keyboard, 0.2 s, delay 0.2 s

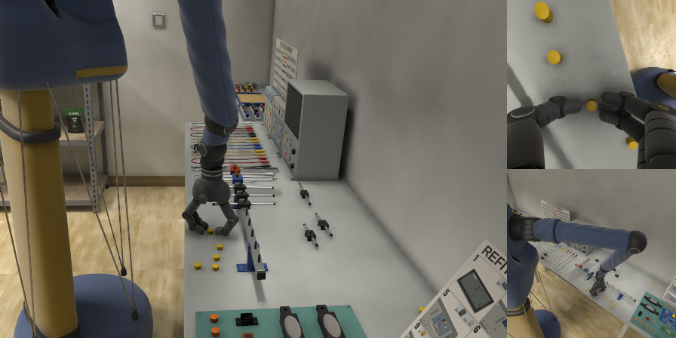R -89 671 1182, 0 100 0, -95 0 30, 25, tips 0 -25 159, 15 23 160, -15 23 160. Base. Camera 676, 2 37 93, 100 -6 0

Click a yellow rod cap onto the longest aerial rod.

> d1 r2 x1
